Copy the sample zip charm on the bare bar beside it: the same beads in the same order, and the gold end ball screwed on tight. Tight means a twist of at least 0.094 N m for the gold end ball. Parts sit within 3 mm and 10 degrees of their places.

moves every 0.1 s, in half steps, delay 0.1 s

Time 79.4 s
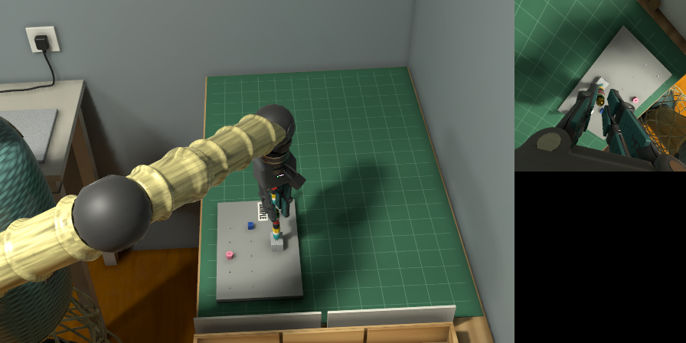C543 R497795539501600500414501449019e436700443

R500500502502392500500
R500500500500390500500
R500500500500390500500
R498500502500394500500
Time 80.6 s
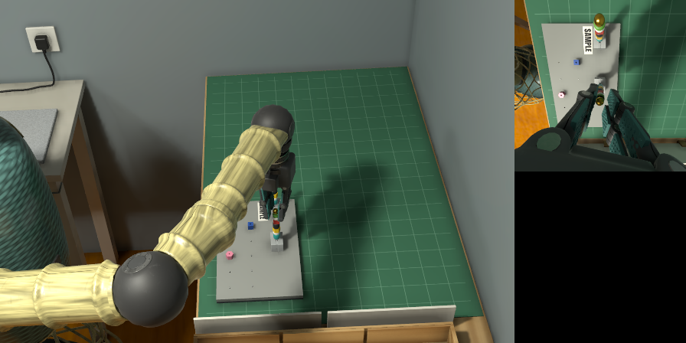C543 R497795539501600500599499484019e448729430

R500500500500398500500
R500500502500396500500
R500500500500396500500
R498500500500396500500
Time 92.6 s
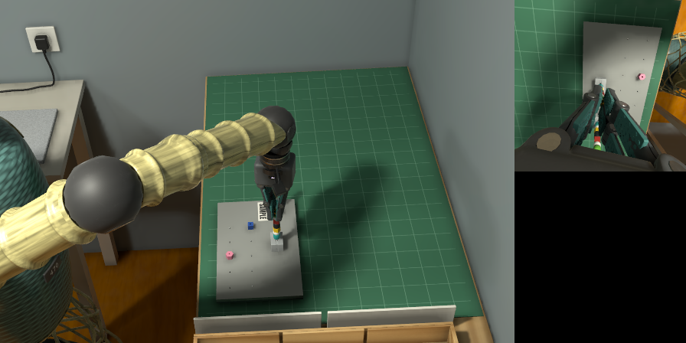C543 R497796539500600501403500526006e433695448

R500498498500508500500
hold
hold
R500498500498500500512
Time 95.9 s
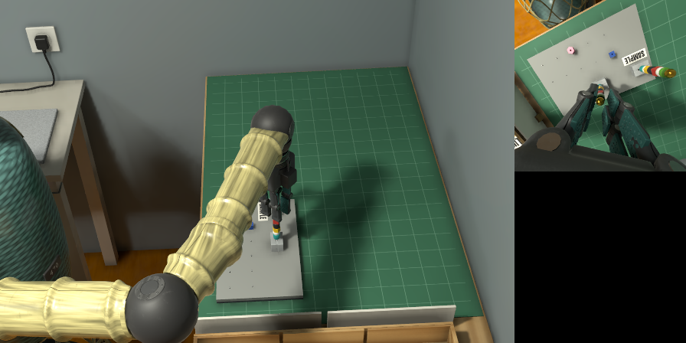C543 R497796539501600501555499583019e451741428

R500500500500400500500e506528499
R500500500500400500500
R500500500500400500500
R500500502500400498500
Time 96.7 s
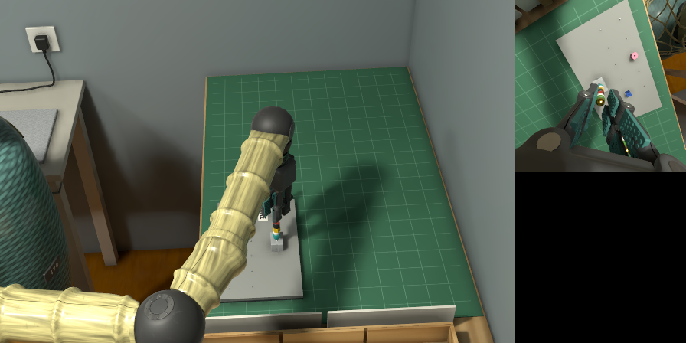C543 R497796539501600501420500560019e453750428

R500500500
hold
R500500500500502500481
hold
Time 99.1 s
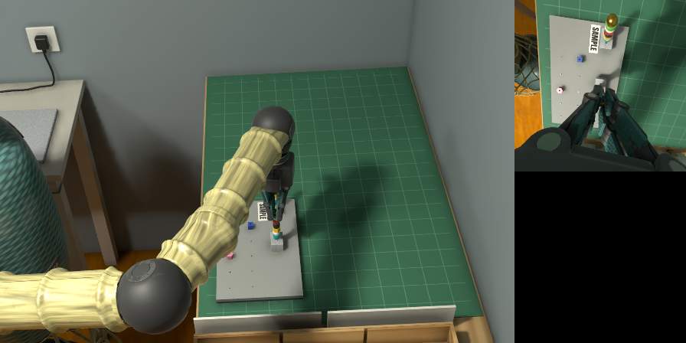C543 R497796539500600501597500477007e449731429

R500498500500606500500
R500498500498608500500
R500498500498610500500
R500498500500606500500
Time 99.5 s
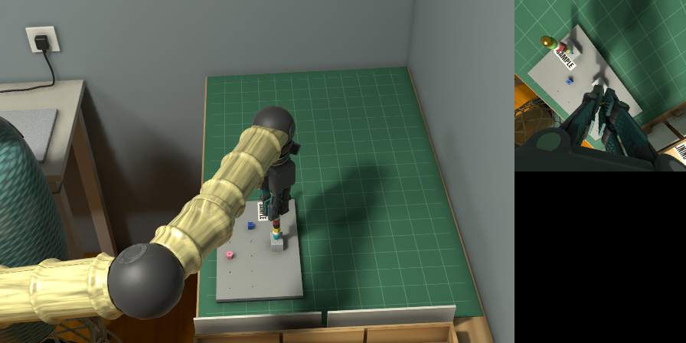C543 R497796539501600501551500414007e446724431

R500498500500608500500e487462513
R500498500500608500500
R500498500498608500500
R500498500498608500500
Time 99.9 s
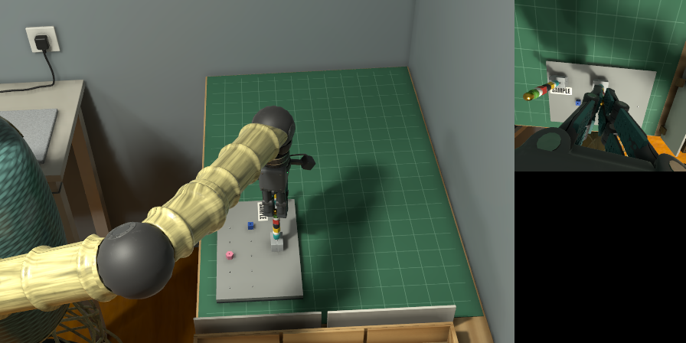C543 R497796539501600501473501404006e443715434

R500498500500608500500
R500498500500608500500
R500498500500608500500
R500496500498608500500
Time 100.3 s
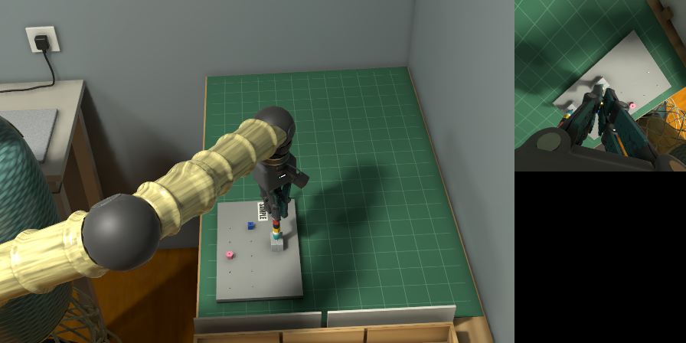C543 R497796539501600501412501453006e439705440

R500496500498612500500
R500496500500592500500
R502496500500552500500
hold
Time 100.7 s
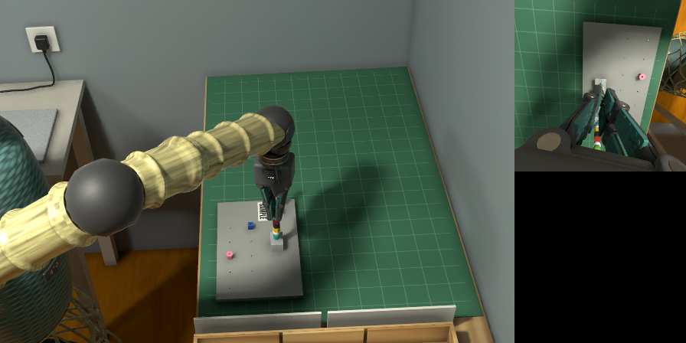C543 R497796539501600501404501526007e433694447

hold
R500496500500502500534
hold
hold
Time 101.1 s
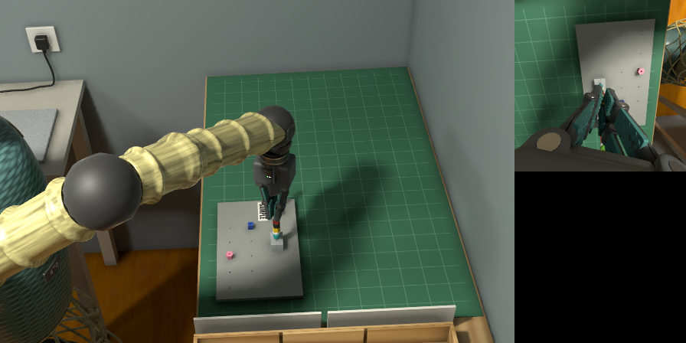C543 R497796539501600501405500532007e433694448

R500498500
R500500500
R500494500
R500482500
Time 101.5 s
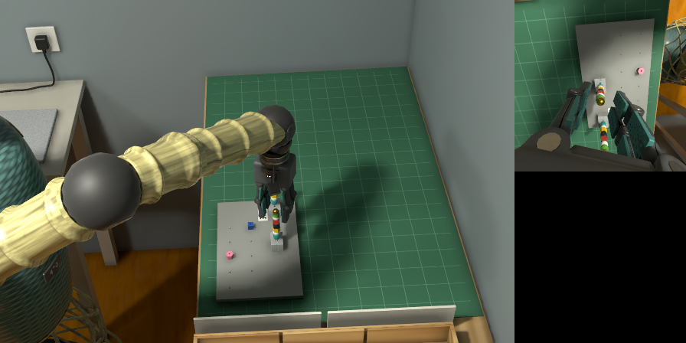C543 R497795539501600501406500533040e432694448

R494464499
R489452495
R476444488
R463440481e466468470
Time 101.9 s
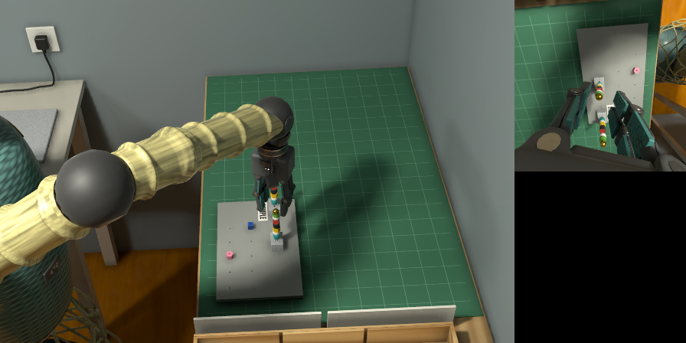C543 R496788539501600501406500533040e430690447

R450446476e461466462
R445458473e459466462
R452474477e468474468
R465486484e479484477
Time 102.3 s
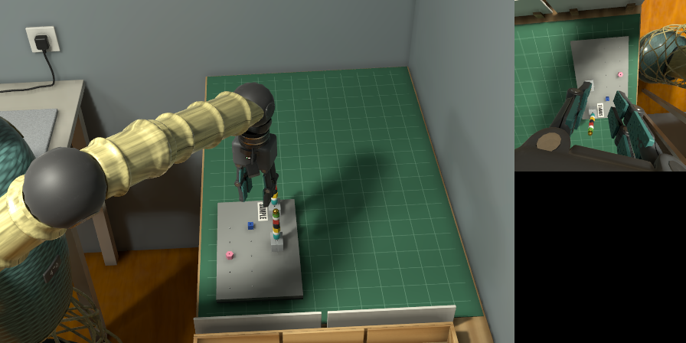C543 R486777534501600501406501533040e421683439

R481494492e491492488
Re497498495
hold
hold
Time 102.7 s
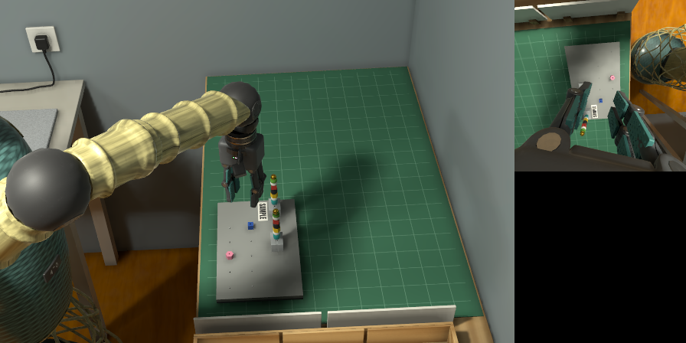C543 R481775531501600501406501533040e418680436

hold
hold
hold
hold
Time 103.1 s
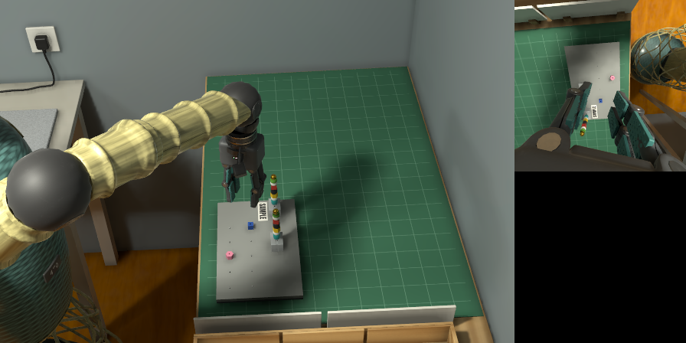C543 R481775531501600501406500533040e418680436

hold
hold
hold
hold
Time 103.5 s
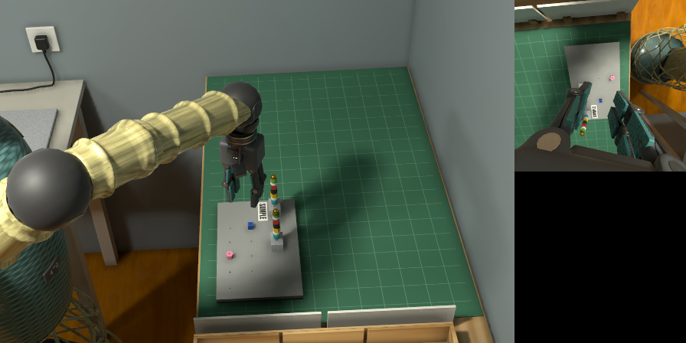C543 R481775531501600501406500533040e418680436

done
